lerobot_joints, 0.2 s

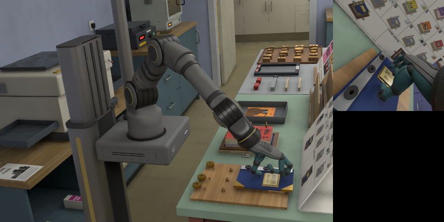R joints 39 41 1 81 40 35 -68, 539 -285 21, 0 0 -100, 100 1 0, 31, tips 13 9 91, 13 69 91, 5 37 62. Torso joints 504. Base. Camera 635 -1274 588, -34 88 -34, 94 32 -10
{"j1.pos": 39.3, "j2.pos": 40.5, "j3.pos": 0.8, "j4.pos": 80.9, "j5.pos": 40.2, "j6.pos": 35.3, "j7.pos": -67.8, "grip.pos": 39, "thumb_x.pos": 12.6, "thumb_y.pos": 9.2, "thumb_z.pos": 91.0, "index_x.pos": 13.2, "index_y.pos": 68.9, "index_z.pos": 91.3, "middle_x.pos": 5.1, "middle_y.pos": 36.9, "middle_z.pos": 62.3, "t1.pos": 503.5, "forward.pos": 0.0, "left.pos": 0.0, "turn_left.pos": 0.0}

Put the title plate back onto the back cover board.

{"j1.pos": 39.3, "j2.pos": 40.5, "j3.pos": 0.8, "j4.pos": 80.9, "j5.pos": 40.2, "j6.pos": 35.3, "j7.pos": -67.8, "grip.pos": 29, "thumb_x.pos": 13.6, "thumb_y.pos": 14.2, "thumb_z.pos": 90.0, "index_x.pos": 13.2, "index_y.pos": 64.0, "index_z.pos": 91.3, "middle_x.pos": 4.6, "middle_y.pos": 36.8, "middle_z.pos": 62.1, "t1.pos": 503.5, "forward.pos": 0.0, "left.pos": 0.1, "turn_left.pos": 0.0}
